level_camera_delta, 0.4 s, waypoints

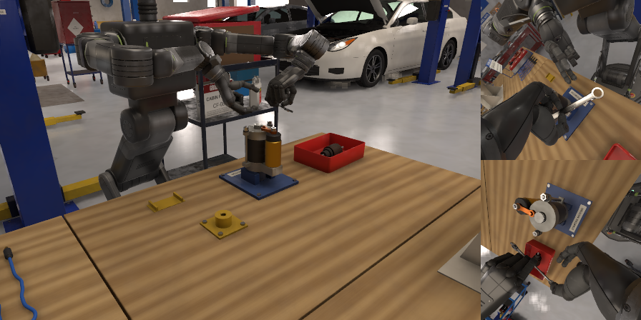R 41 272 1174, 93 23 28, -15 95 -28, 42, tips 15 19 124, 24 77 125, 6 75 125, -10 40 65, -22 39 58. L 124 296 1136, 0 100 0, 95 0 32, 2, tips 18 -34 107, 19 -56 107, 7 -44 64, -10 -42 58, -22 -41 52. Base. Camera 1312, -1 39 92, 100 2 0

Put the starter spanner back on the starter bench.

R444484461487452524518t500490500i500507500m500509500r500499501l501500502 L513499501500492500499t500497498i500503499m500500500r500500500l501501500 B500500500
